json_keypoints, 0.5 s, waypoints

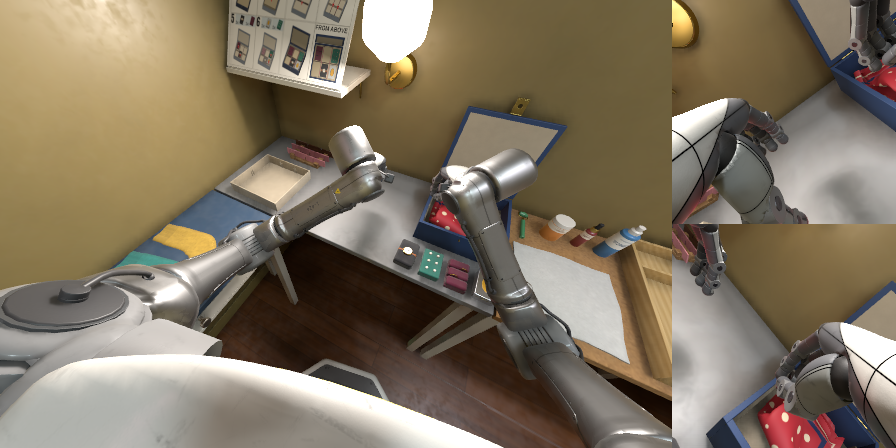R 639 -133 152, 10 2 -100, 97 22 10, 0, tips 21 63 125, 25 79 135, 7 62 135, -11 59 131. L 639 59 151, 10 -2 -100, -97 22 -10, 81, tips 11 -2 133, 25 -100 135, 6 -99 135, -11 -100 131. Base. Camera 129 20 604, 60 18 -78, 28 -96 0
{"right": {"points": [627.8, -135.5, 271.1, 629.7, -134.8, 150.7, 649.1, -130.4, 152.7], "thumb": [21.3, 62.5, 125.1], "index": [24.6, 78.8, 135.2], "middle": [6.9, 61.5, 135.3], "ring": [-11.1, 59.5, 131.3]}, "left": {"points": [627.6, 60.6, 270.9, 590.3, 69.5, 146.5, 688.2, 47.8, 156.5], "thumb": [10.7, -2.4, 133.5], "index": [25.2, -99.6, 135.3], "middle": [6.2, -99.2, 135.0], "ring": [-11.4, -99.6, 131.4]}, "base": [0.0, 0.0, 0.000]}

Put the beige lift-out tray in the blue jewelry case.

{"right": {"points": [627.0, -134.4, 271.6, 629.0, -133.8, 151.2, 648.4, -129.4, 153.2], "thumb": [21.0, 62.6, 125.1], "middle": [6.9, 61.7, 135.4], "ring": [-11.1, 59.1, 130.6]}, "left": {"points": [626.9, 61.7, 271.1, 589.9, 70.4, 146.8, 687.3, 48.8, 156.7], "thumb": [10.9, -2.5, 133.5], "middle": [6.2, -99.4, 135.0], "ring": [-11.4, -100.0, 131.8]}, "base": [47.7, 35.3, 0.217]}
